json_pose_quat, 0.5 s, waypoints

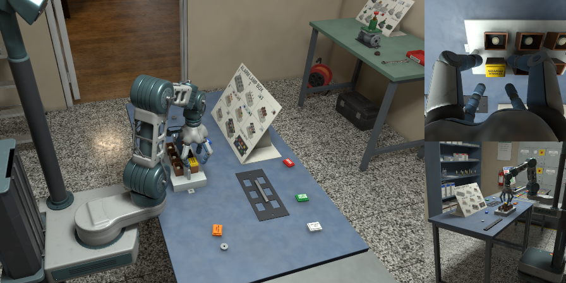R 436 250 108, 0 0 -100, 69 72 0, 71, tips 0 -46 157, 44 0 158, 0 44 158, -44 0 158. Base. Camera 122 -855 1045, 27 75 -60, 95 -31 3
{"arm": {"position": [0.436, 0.250, 0.108], "rotation": [0.001, 0.375, 0.927, 0.001], "gripper": 0.071, "thumb": [0.000, -0.046, 0.157], "index": [0.044, 0.000, 0.158], "middle": [0.000, 0.044, 0.158], "ring": [-0.044, 0.000, 0.158]}, "base": [0.000, 0.000, 0.000]}

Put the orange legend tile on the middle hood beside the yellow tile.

{"arm": {"position": [0.438, 0.153, 0.161], "rotation": [0.001, 0.323, 0.946, 0.000], "gripper": 0.100, "thumb": [0.000, -0.059, 0.157], "index": [0.059, 0.000, 0.157], "middle": [0.000, 0.059, 0.157], "ring": [-0.060, 0.000, 0.157]}}
